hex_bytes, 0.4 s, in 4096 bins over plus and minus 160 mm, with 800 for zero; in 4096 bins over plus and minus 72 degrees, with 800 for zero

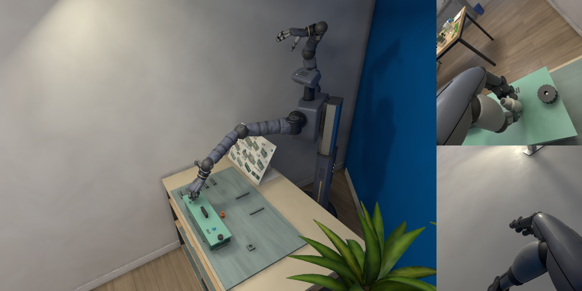R 384 393 1733, -61 73 31, -79 -60 -13, 96, tips 15 -12 123, 21 106 124, 4 106 125, -13 107 122, -28 104 102. L -246 1099 1179, -2 100 -3, 79 3 61, 12, tips 16 -34 124, 24 -61 125, 6 -59 125, -10 -43 56, -22 -42 51. Base. Camera 1219, -5 53 84, 100 10 0

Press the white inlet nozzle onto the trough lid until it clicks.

7D47C17E77FB8028040008008008008008008008008008008008008008008008007FE80A8D3800800800FFF800800800800800800800800800800800800800800800800800800
